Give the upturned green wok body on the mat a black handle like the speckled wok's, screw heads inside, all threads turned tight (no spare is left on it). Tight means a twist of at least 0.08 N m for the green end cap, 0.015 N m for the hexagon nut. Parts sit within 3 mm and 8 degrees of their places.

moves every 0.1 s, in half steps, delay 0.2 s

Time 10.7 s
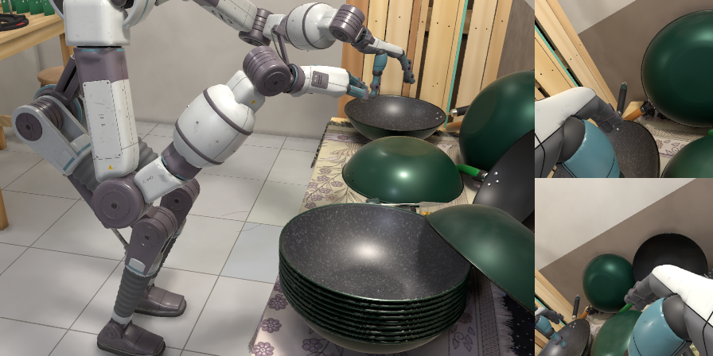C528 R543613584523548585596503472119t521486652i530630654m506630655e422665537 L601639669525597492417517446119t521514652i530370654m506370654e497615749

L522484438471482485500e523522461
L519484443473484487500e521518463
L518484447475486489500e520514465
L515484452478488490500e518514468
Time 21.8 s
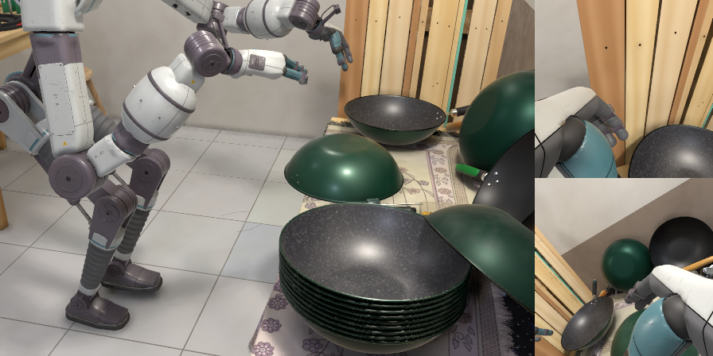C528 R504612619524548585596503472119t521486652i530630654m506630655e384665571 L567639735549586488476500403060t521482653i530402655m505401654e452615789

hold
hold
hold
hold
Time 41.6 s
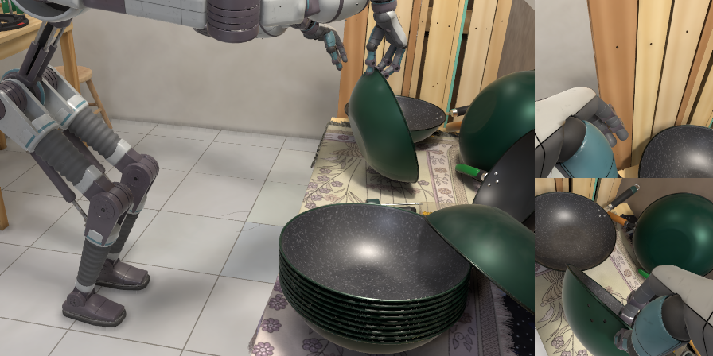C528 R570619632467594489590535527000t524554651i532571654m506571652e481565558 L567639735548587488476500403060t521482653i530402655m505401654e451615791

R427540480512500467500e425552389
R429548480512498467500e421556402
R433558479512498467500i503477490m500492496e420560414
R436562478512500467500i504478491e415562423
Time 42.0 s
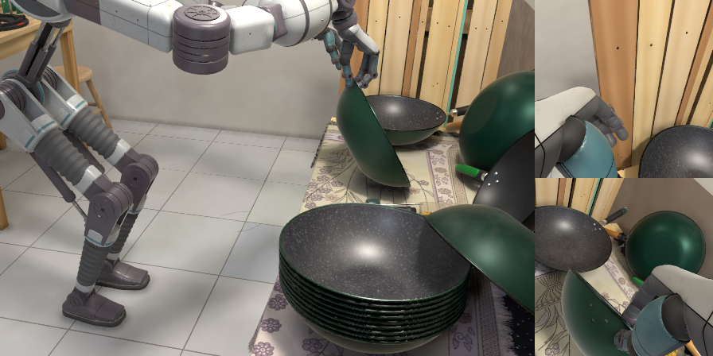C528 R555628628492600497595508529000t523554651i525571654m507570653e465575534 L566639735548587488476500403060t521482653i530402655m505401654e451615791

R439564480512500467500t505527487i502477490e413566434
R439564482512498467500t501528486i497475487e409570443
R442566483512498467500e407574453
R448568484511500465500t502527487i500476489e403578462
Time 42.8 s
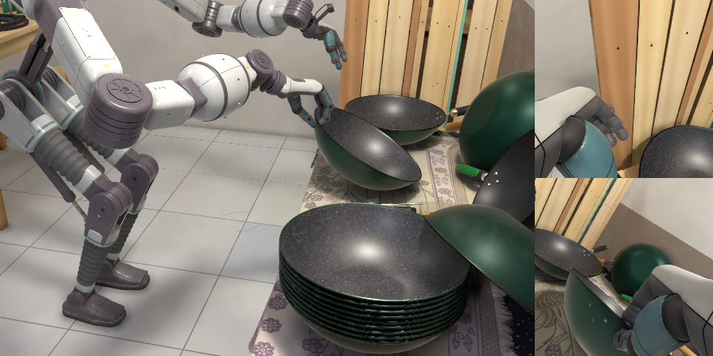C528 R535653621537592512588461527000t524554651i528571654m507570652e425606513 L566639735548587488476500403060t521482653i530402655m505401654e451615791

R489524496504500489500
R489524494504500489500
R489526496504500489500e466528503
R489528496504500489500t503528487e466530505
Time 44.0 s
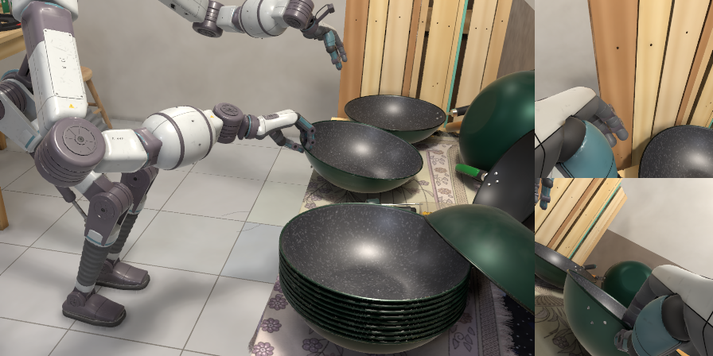C528 R528669619561577519573436523000t522554651i524571654m506571653e400628517 L566639735548587488476500403060t521482653i530402655m505401654e451616791

R491526498505500487500e456538527
R493524497505500487500e454542534
R492526500506500489500e449548541
R494522499502500491500t502527487i504476489e458540535
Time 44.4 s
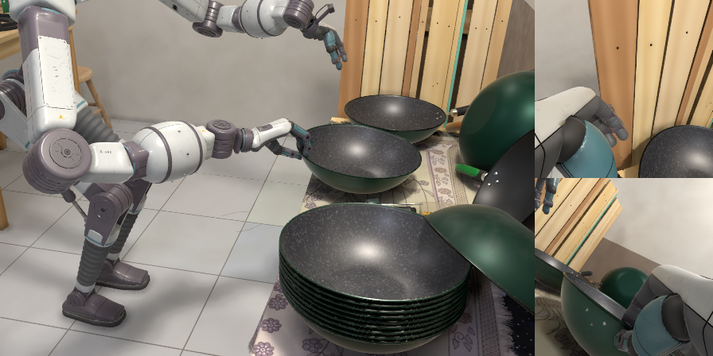C528 R526673619567571521568429521000t522554651i525570654m506571653e390636523 L566639735548587488476500403060t521482653i530402655m505401654e451615791

hold
hold
R498502500502500500500t498527487i491478490
hold
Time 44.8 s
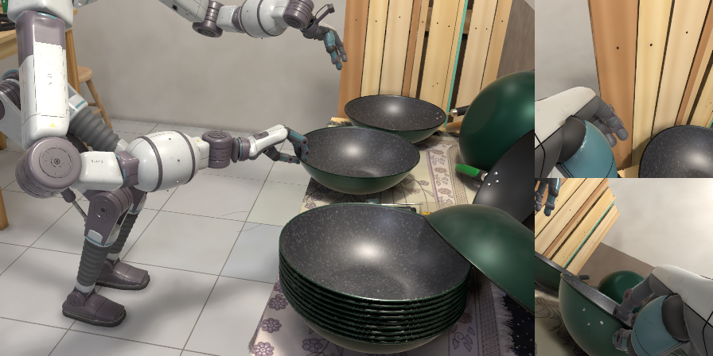C528 R526676618570568521565427520000t527553652i540569654m507571653e385641527 L566639735548587488476500403060t521482653i530402655m505401654e451615791

hold
R500498500500500500500
Ri492477489m500491496
R500500498
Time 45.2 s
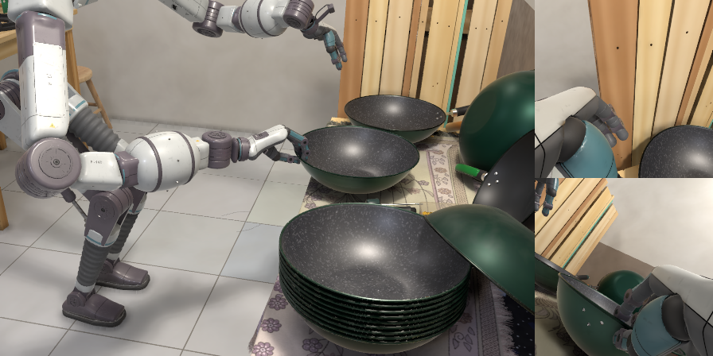C528 R526676618570568522565427519000t525554651i537570654m506572653e385641527 L566639735548587488476500403060t521482653i530402655m505401654e451615791

hold
R500498500
hold
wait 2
R500500502500500500500t501519492i495483492m501493497
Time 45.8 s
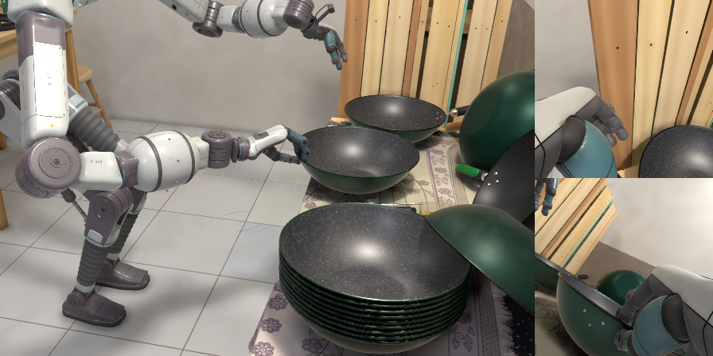C528 R526676618570568522566427519000t523554651i534570654m506572653e385641527 L566639735548587488476500403060t521482653i530402655m505401654e451615791

Rt500506498i498495498m500498499
Rt500499500i501500500m500501500
Ri502501500
Rt501499500m500501500
Ri501500500
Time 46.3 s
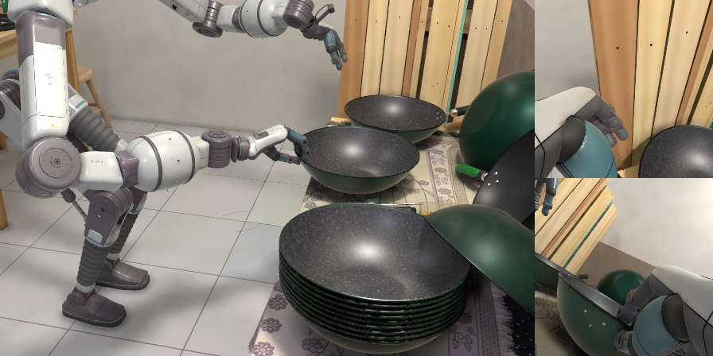C528 R526676618570568521566427519001t522552652i534572654m506574654e385641527 L566639735548587488476500403060t521482653i530402655m505401654e451615791

Rt501497500i501503500m500503500
Rt500488501i500507500m500507500
Rt499481500i499512499m500511500
Rt499481501i498512500m500512500
Rt499485501i497512501m500512501
Rt500488501i497511501m500512501
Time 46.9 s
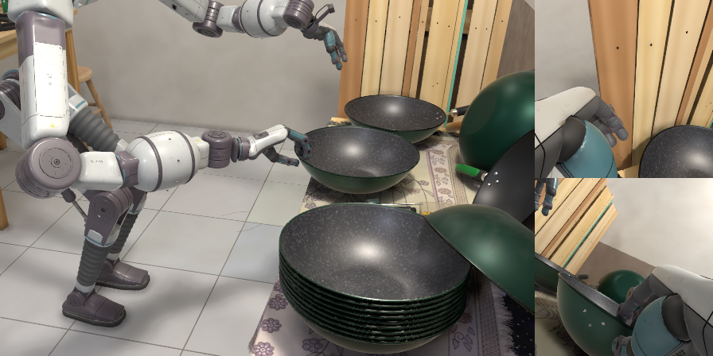C528 R526676618570568522566427519028t522536652i533583654m506585654e385641527 L566639735548587488476500403060t521482653i530402655m505401654e451615791

Ri498507500
Rt500495500m500503500
Ri499501500
Rm500498500
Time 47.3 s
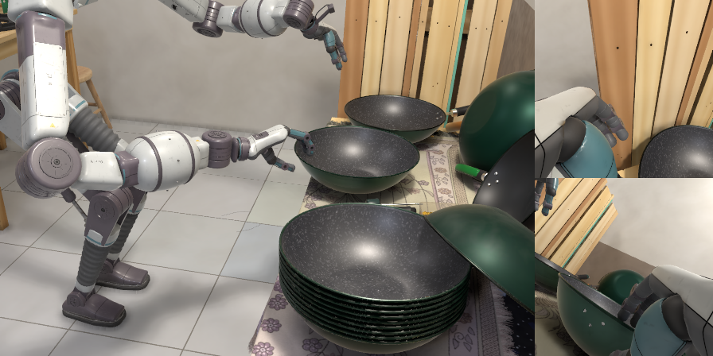C528 R526676618570568522566427519049t522525653i531593655m506596655e385641527 L566639735548587488476500403060t521482653i530402655m505401654e451615791

Rt500499500m500498500
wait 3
R498498498
R491488498
R485480495500498500500
R481474496
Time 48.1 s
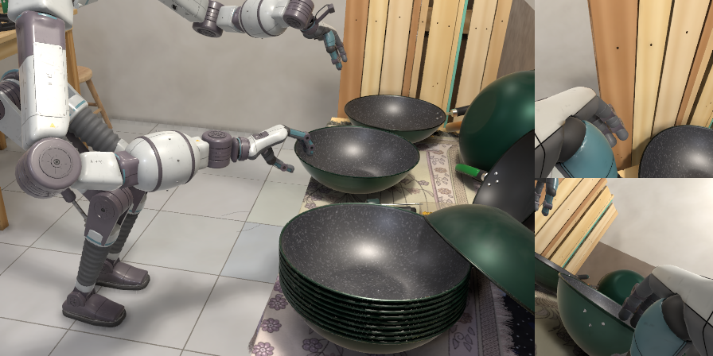C528 R525675618570568522566427519050t521523653i530594655m506594655e385640526 L566639735548587488476500403060t521482653i530402655m505401654e451615791

R480472494
R482472493
R485476495
R491486498
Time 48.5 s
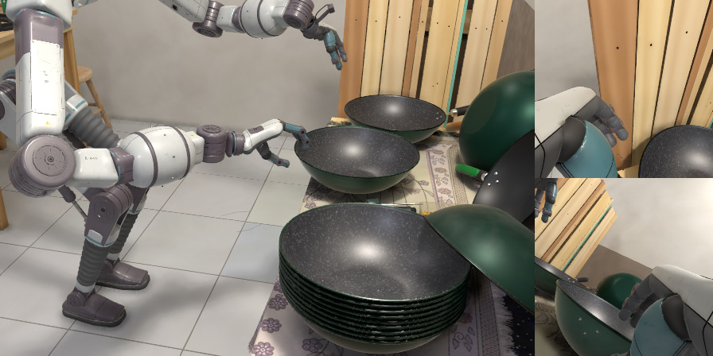C528 R521669617570568522565427520050t521523653i530594655m506594655e383637522 L566639735548587488476500403060t521482653i530402655m505401654e451615791

hold
R500500500
hold
Li500499500
Lt500509501i500488499m500495500
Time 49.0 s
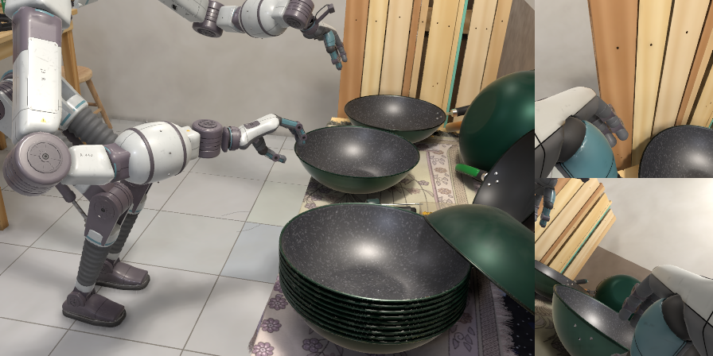C528 R520667616570568522565427520050t521523653i530594655m506594655e382635520 L566639735548587488476500403060t521482653i530402655m505401654e451615791

Lt500528499i500467493m500477497
Lt500549488i500449483m500456488
Lt499551478i500453479m500448479
Lt500535479i500472485m501464483
Li500486490
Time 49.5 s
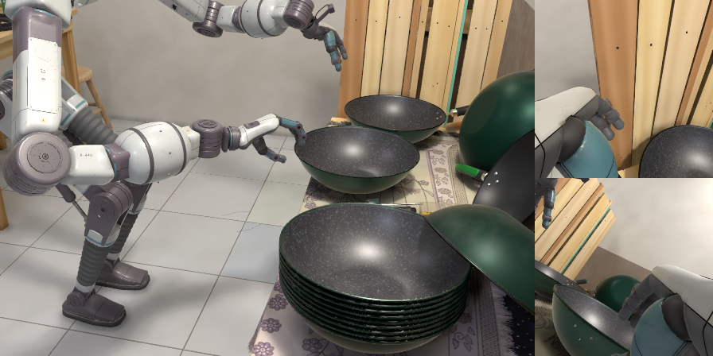C528 R520667616570568522565427520050t521523653i530594655m506594655e382635520 L566639735548587488476500403119t521527645i530354641m505361644e451615791

Lm500492494
Lt501503496
R496496493502504500500 L498500490500502500500t501495505i500503503m500502502
R485486458510512500500e467490486 L486500452498506498500t501489510i500508507m500507508
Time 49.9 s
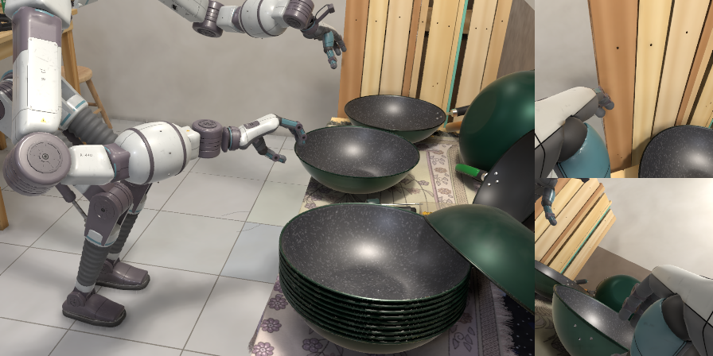C528 R520667616570568522565427520050t521523653i530594655m506594655e382635520 L566639735548587488476500403119t521543632i530341631m506342633e451615791

R473476424519522502500 L475498413497512496500t500489509i500511509m500511510
R467472409523526504500 L469496396497514495500t500489507i500511510m500512510e514530467
R467472409523526504500 L469498394497514495500t500492505i500510509m500506505e515528464
R469470408523526504500 L471498398497514495500i500504504m500505504e516530460
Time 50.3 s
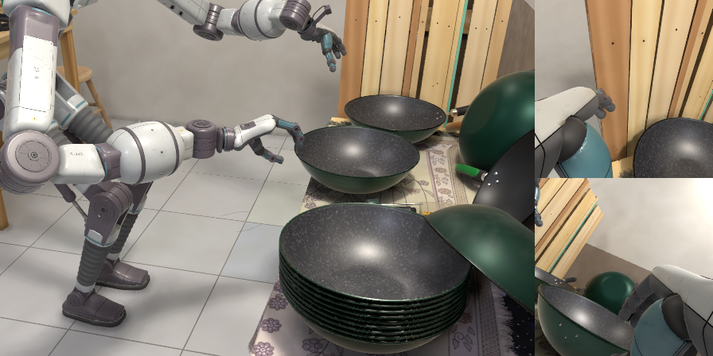C528 R515663603571567521568427502050t522523653i530594655m506594655e371633517 L562638720549585483469499405119t521532641i530351640m506351642e453620786

R467470409523528504500 L471498398495514495500t500499502i500502501m500501500e516532456
R467472409523528504500 L469500396495516497500t500501499i500506502m500504502e517532454
R467472409523528504500 L471498398495516497500t500508495i500502501m500502501e519530451
R469472408523528504500 L471498398495514495500t500503497e518528447
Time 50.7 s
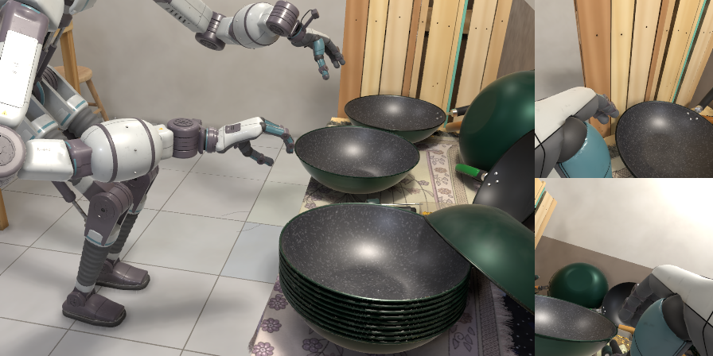C528 R508657585573565519568430479050t522523653i530594655m506593655e358625511 L556638700550583476460498408119t522527645i530355644m506355645e456627776

R469472408523528504500 L471498398497514495500t500498501e518528445
R467470409523528504500 L471498398497514495500t500489505i500505502m500503501e517528444
R467472409523528504500 L471498398495514497500t500480507i500514505m500507502e519528441
R469470408523528504500 L469500398495516497500t499500500i500499500m500499500e517526442
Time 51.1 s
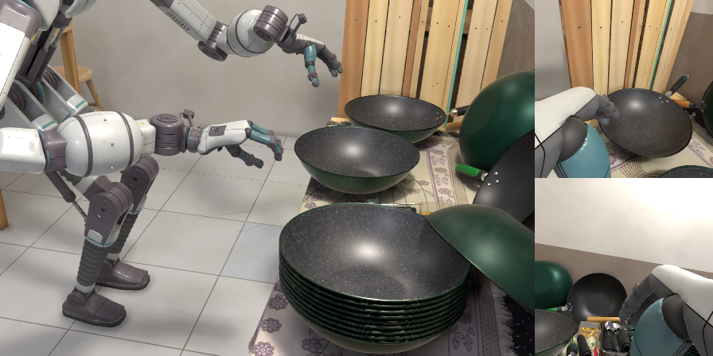C528 R501651566575564516563438454050t522523653i530594655m506593655e349614505 L550637677550581469451497413119t522529643i530358646m506357646e460633764

R469472406524528505500 L471500398495516495500t500505498e516524440
R467470407524528505500 L471498398495514495500e516522436
R467470407523528504500 L471498398495514495500e515520434
R467470407523528504500 L471498398497514495500e513518434
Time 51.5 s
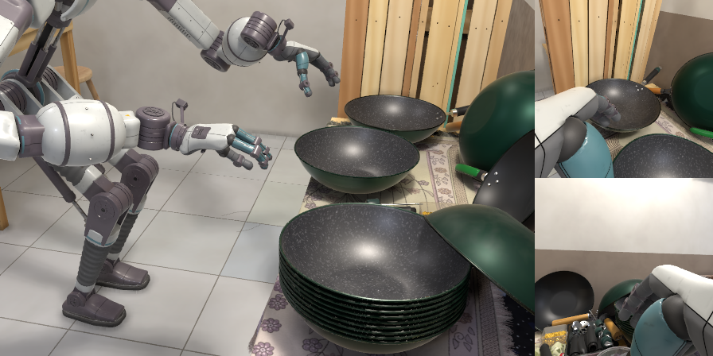C528 R494644546576564512553450432050t522523653i530594655m506593655e342598498 L543637654549578461441496419119t521524645i530359647m506357647e464638751

R471474416519524504500 L471498398497516496500e513516434
R484484450511516504500 L471498396495516497500e511514434
R495496483 L471500398495514495500e509514433
L471500398495514495500t500501500e509512433
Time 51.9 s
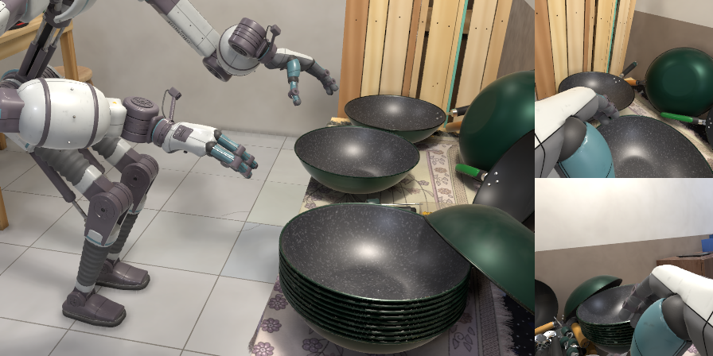C528 R488638527576564509540464416050t522523653i530594655m506593655e342578491 L536636629547575453432497427119t522526644i530357646m506357646e467642736

L471502398495514495500e507510435
L474510401495514495500e504510438
L479520404495514497500e499510443
L485534407495514497500e494510448
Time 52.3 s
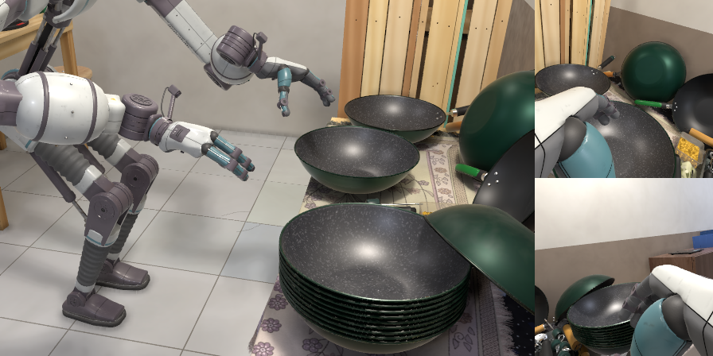C528 R488638527576564508540464416050t522523653i530594655m506593655e342579491 L530636609545572447425497434119t522527644i530357646m506357646e469644721

L490544410497512495500e491510453
L491558412497512496500e489512455
L493564414495512497500e487512456
L495566415495512497500e487510456
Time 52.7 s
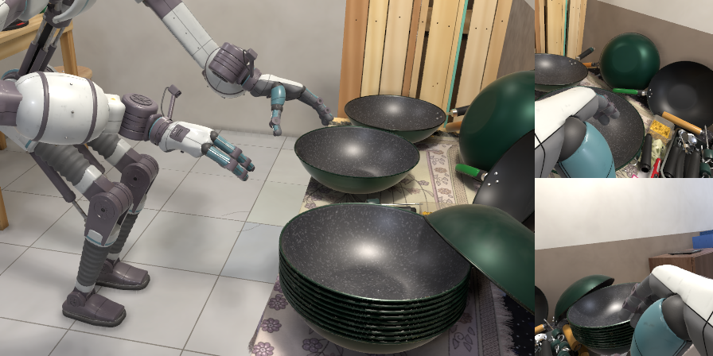C528 R488638527576564508540464416050t522523653i530594655m506593655e342579491 L527644588542569441419498441119t522527644i530357646m506357646e467646709

L495566415495512497500e487506454
L495564413495512497500e488504451
L493566416497510496500e488504449
L495566415497510496500e489502445
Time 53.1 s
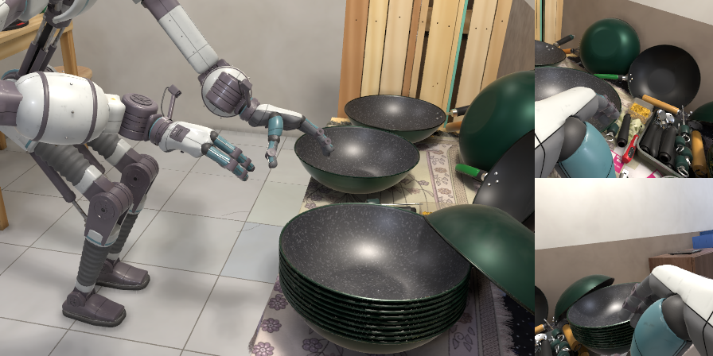C528 R488638527576564508540464416050t522523653i530594655m506593655e342579491 L525660566537567435414499449119t522527644i530357646m506356646e465648698

L497558423495510497500e490500451
L497536456
hold
L501502504500502500500
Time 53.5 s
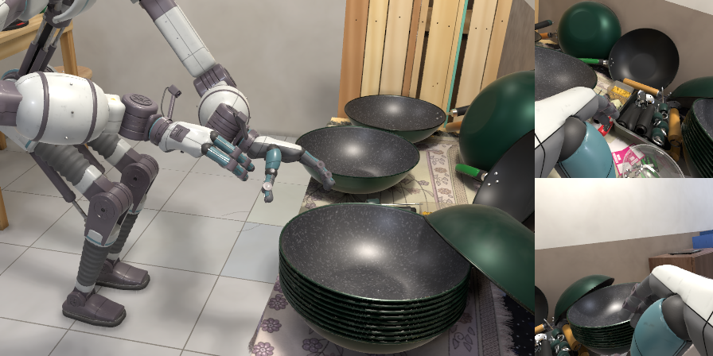C528 R488638527576564508540464416050t522523653i530594655m506593655e342579491 L523671550535564432411500455119t522527644i530357646m506356646e462648688

hold
L502500500500500500500
L502504498
L508518490
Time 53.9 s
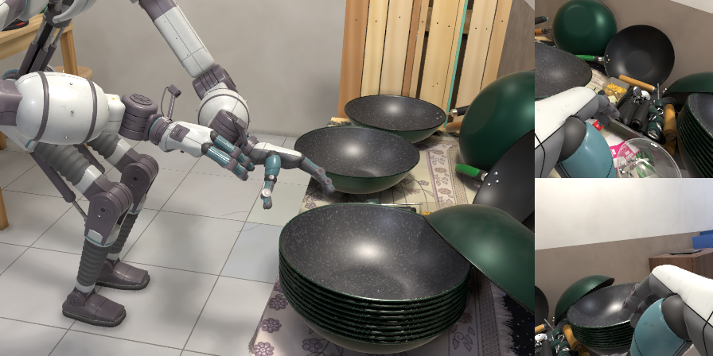C528 R488638527576564508540464416050t522523653i530594655m506593655e342579491 L524671551534564432411500455119t522527644i530357646m506356646e463648689

L517532482
L520538478
L520536476e501494473
L518534476e503492473
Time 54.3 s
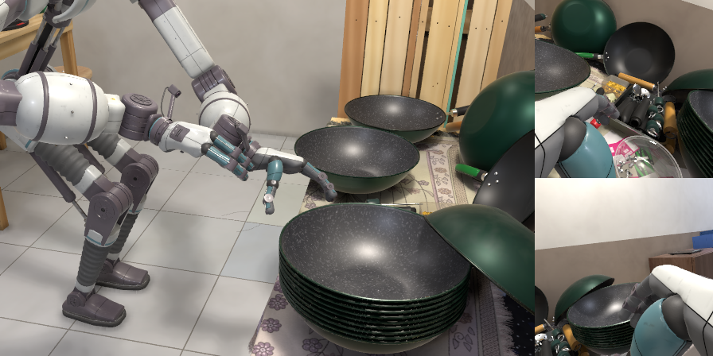C528 R488638527576564508540464416050t522523653i530594655m506593655e342579491 L526676548534564432411500455119t522527644i530357646m506356646e461648685

L517532472e504490469
L516530468e515480464
L520528465e527468464
L519526464e531464461
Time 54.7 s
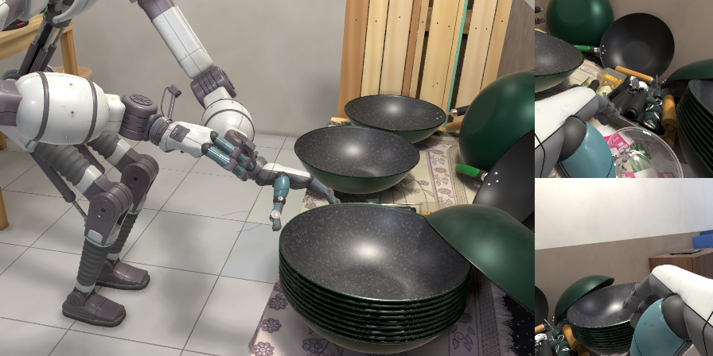C528 R488638527576564508540464416050t522523653i530594655m506593655e342579491 L530684542534564432411500455119t522527644i530357646m506356646e463645678

L516522470e525466462
L509512484e514480479
L503502495
hold
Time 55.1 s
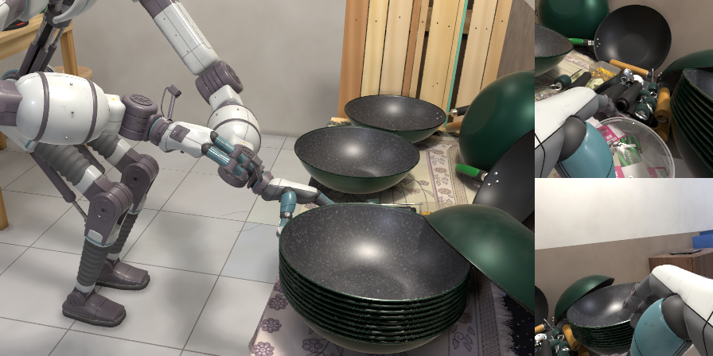C528 R488638527576564508540464416050t522523653i530594655m506593655e342579491 L533689535535564431411500455119t522527644i530357646m506356646e468638671

hold
Lt500497501i500503502m500502501
Lt500494503i500507504m500505504
Lt500491505i500510506m500509506
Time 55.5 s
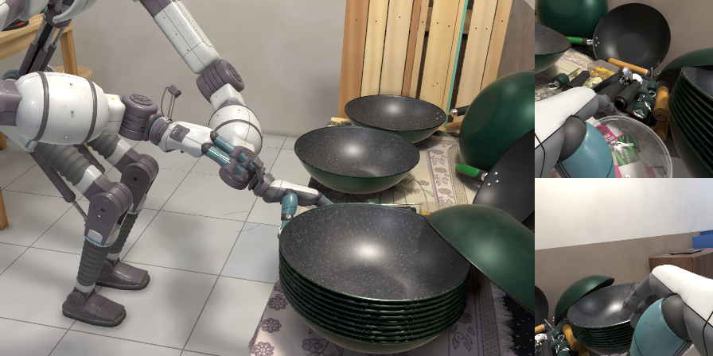C528 R488638527576564508540464416050t522523653i530594655m506593655e342579491 L534689535535564432411500455119t522527644i530357646m506357646e468638671

Lt500490506i500511506m500511506
Li500511505m500512505
Lt500499500i500501500m500511502
Lt500501499m500511501
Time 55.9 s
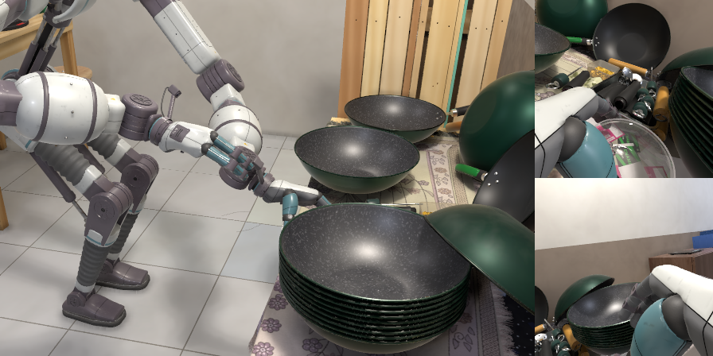C528 R488638527576564508540464416050t522523653i530594655m506593655e342579491 L534689535534564432411500455119t521521649i530365651m506369653e468638671

Lm500506501
Lm500506501
Lt500496501i500502500m500501500
Lt500491503i500504502m500501500
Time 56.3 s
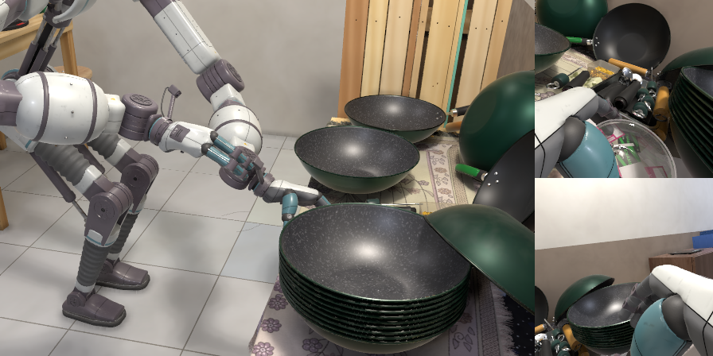C528 R488638527576564508540464416050t522523653i530594655m506593655e342579491 L534689535534564432411500455119t521521648i530367651m506378655e468638671

Lt500490503i500505502m500501500
Lm500503500
Li500506502m500505500
hold
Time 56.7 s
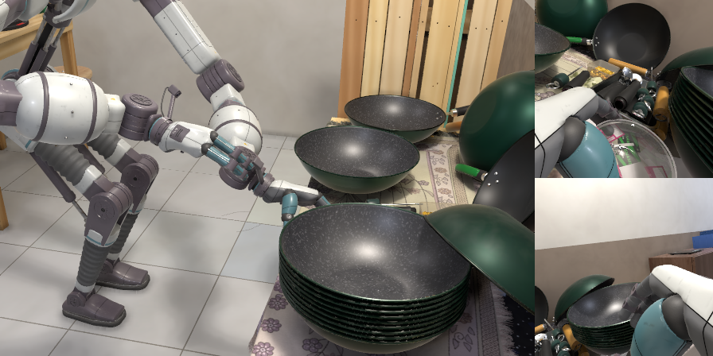C528 R488638527576564508540464416050t522523653i530594655m506593655e342579491 L534689535534564432411500455119t522515650i530368652m506378655e468638671

hold
L502464502e524484509
L504430507e536476519
L508420521e535480532
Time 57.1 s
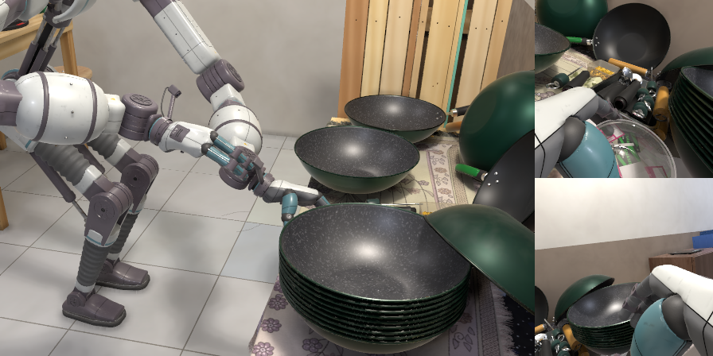C528 R488638527576564508540464416050t522523653i530594655m506593655e342579491 L534686535535564432411500455119t522513651i530370653m506379655e470637671

L513430536e529488543
L521440553e530492557
L524444560e529490566
L525450566e528490568
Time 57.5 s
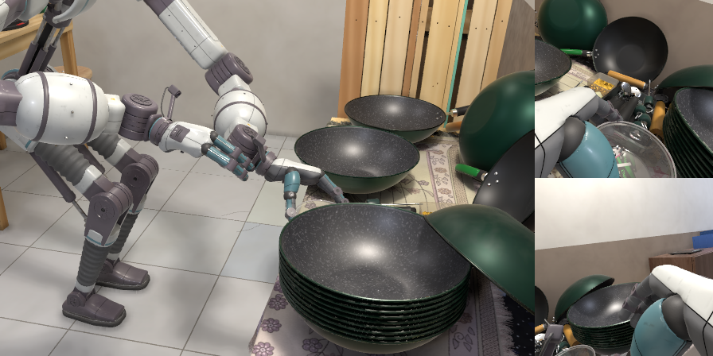C528 R487638527576564508540464416050t522523653i530594655m506593655e342578491 L536672541535564432411500455118t522513651i530370653m506379655e477634681

L528452568t499499500e526488570
L529464572500506500500e526488580
L529470576500512500500e524482591
L533480581500514500500e522478600
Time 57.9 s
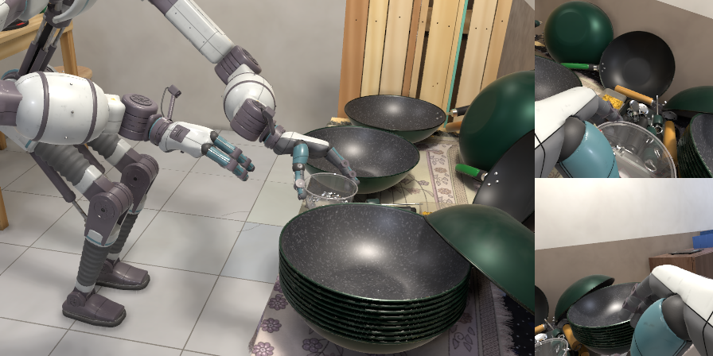C528 R488638527576564508540464416050t522523653i530594655m506593655e342578491 L542662555534564431410500456118t522513651i530370653m506379655e483632696

L535484583500516500500e520474602
L533490583500518500500e516472603
L533488581500518500500e514468601
L533488581500518500500e511464598
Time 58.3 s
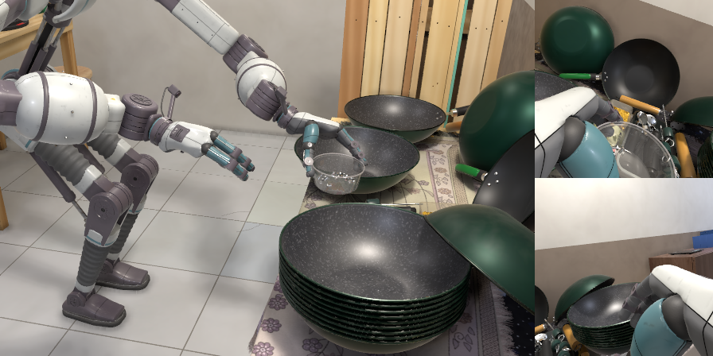C528 R488638527576564508540464416050t522523653i530594655m506593655e342578491 L548658573527564428406500466118t521514651i530370653m506379655e487627718

L535488583500518500500e509458596
L535488583500518502500e506454593
L533488583498518502500e504452589
L533488583498518500500e503448585
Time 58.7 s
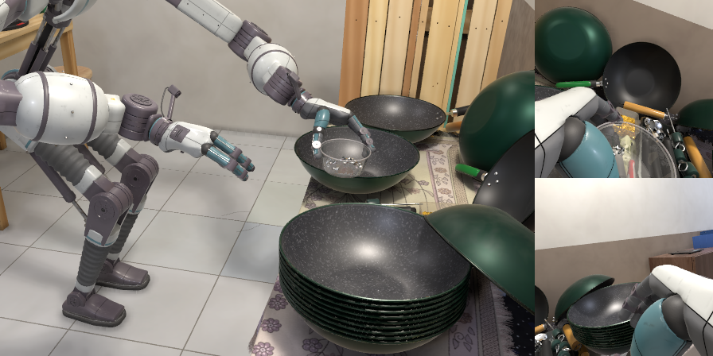C528 R488638527576564508540464416050t522523653i530594655m506593655e342578491 L556655590517565426402501478118t521514651i530370653m506379655e489618738

L533490583500518500500e502444579
L535490581502516500500e502440571
L534496579502516500500e502438563
L533504573509518496500
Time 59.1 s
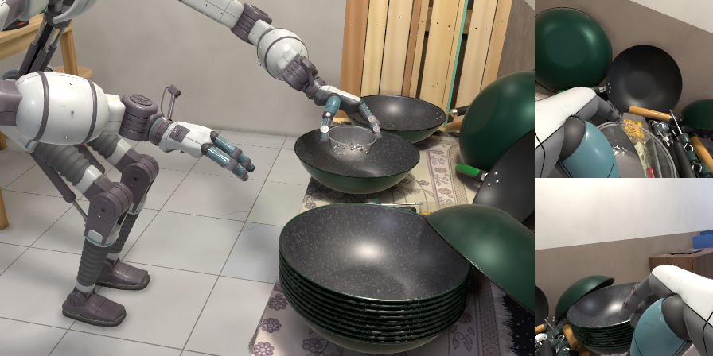C528 R488638527576564508540464416050t522523653i530594655m506593655e342578491 L562653608507564424400500491118t521514651i530370653m506379655e490606756

L532512567519520494500
L531516563523520491500
L531518563523520491500
L529520562523518491500e519428515
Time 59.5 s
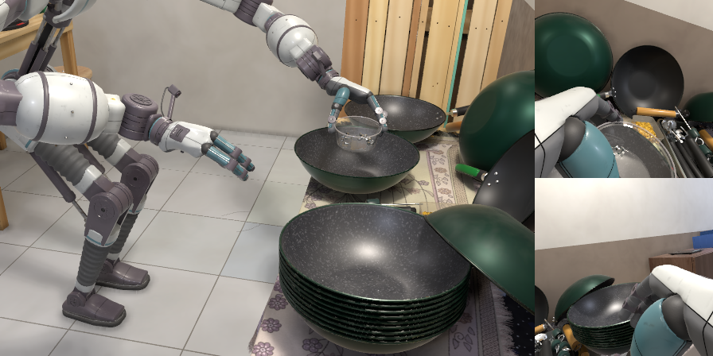C528 R488638527576564508540464416050t522523653i530594655m506593655e342579491 L569654624499571430400504505118t521514650i530370653m506379655e492592765

L529520562523518491500
L529522562525518491500
L528520560525518491500
L524520550524518489500
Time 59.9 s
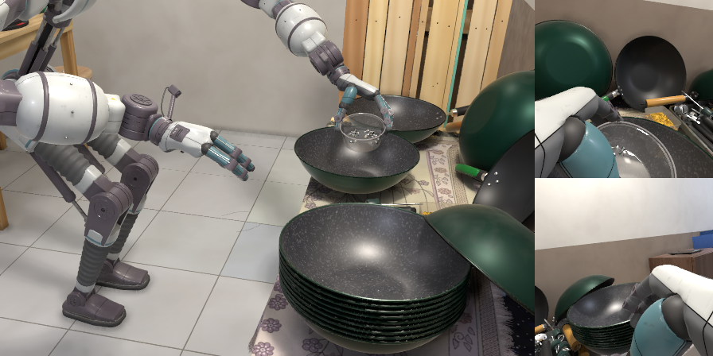C528 R488638527576564508540464416050t522523653i530594655m506593655e342579491 L575660638496582443403509521118t521514650i530370653m506379655e496578767

L518520539524514489500e516456489
L509520523526508487500e510482490
L504518509525502485500
L500522500527500484500
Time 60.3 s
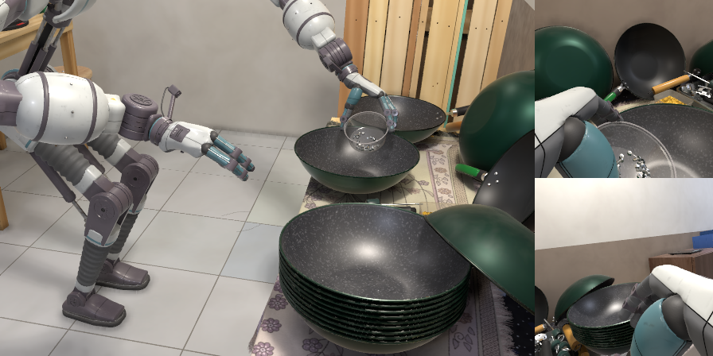C528 R488638527576564508540464416050t522523653i530594655m506593655e342579491 L580665649499592461407513534118t521514650i530370653m506379655e498569766

L500520498527500482500t500498501i499503501m501504501
L499520496527500482500
L497522496525500483500
L497520495525500483500
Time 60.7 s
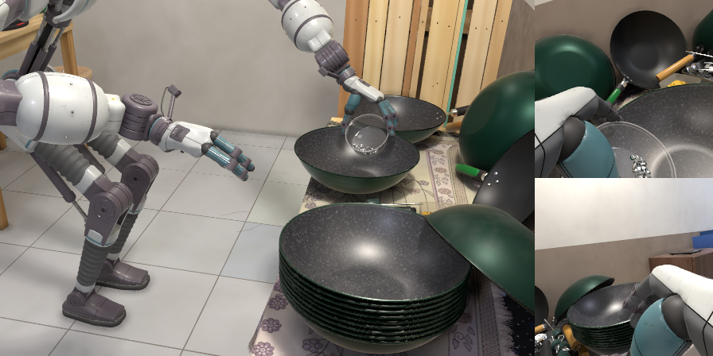C528 R488638527576564508540464416050t522523653i530594655m506593655e342579491 L581669650509597478409517537119t521515650i530370653m506380655e499574763

L497522496527498484500e513510471
L495518493527498482500e516506466
L493514487527500482500
L491514485527500484500
